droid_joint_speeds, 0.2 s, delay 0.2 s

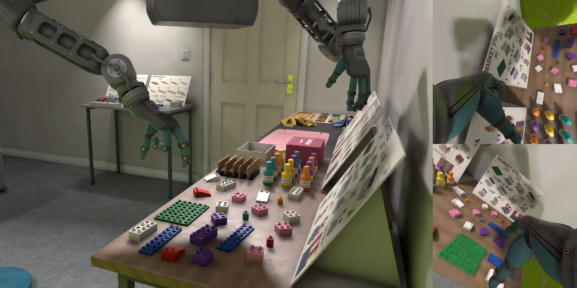R joints 27 72 -80 125 19 -28 34, 318 -200 169, 1 0 -100, 68 73 1, 96, tips 15 -12 123, 23 106 124, 6 106 125, -10 41 69. L joints -18 53 2 139 46 -96 36, 302 305 307, -46 0 -89, -89 0 46, 96, tips 15 12 123, 21 -106 124, 4 -106 125, -13 -107 122. Torso joints 563. Base. Camera 1121 -364 390, -91 34 -22, 34 94 2

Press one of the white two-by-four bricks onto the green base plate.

[0.08, 0.08, 0.00, -0.02, 0.17, 0.06, -0.08, 0.21, 0.000, 0.037, 0.002, -0.004, -0.038, -0.002, 0.000, -0.033, 0.000, 0.000, 0.000, 0.000, 0.00, 0.00, 0.00, 0.00, 0.00, 0.00, 0.00, 0.00, 0.000, 0.000, 0.000, 0.000, 0.000, 0.000, 0.000, 0.000, 0.000, 0.000, 0.000, 0.000, 0.000, 0.000, 0.000, 0.00]
